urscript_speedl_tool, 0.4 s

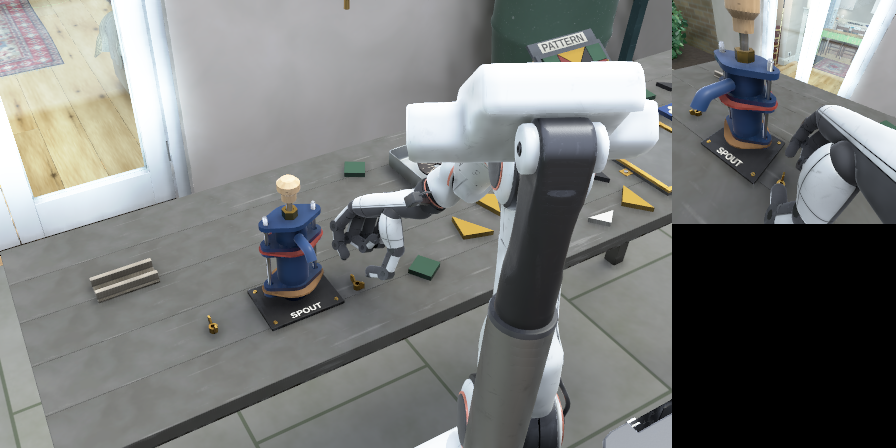R 35 891 992, -31 90 -29, -69 0 73, 29, tips 23 32 156, 23 101 158, 9 62 106, -14 57 94, -30 56 84. Base. Camera 944, 0 62 78, 100 0 0

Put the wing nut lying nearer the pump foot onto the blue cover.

speedl(in_tool([-0.014, 0.000, 0.028, 0.00, 0.00, 0.00]), a=5)
rq_move(200)
set_thumb([-0.002, 0.000, 0.001])
set_index([0.000, 0.000, 0.000])
set_middle([0.000, 0.000, 0.000])
set_ring([0.000, 0.000, 0.000])
set_little([0.000, 0.000, 0.000])
set_base([0.000, 0.000, 0.000])
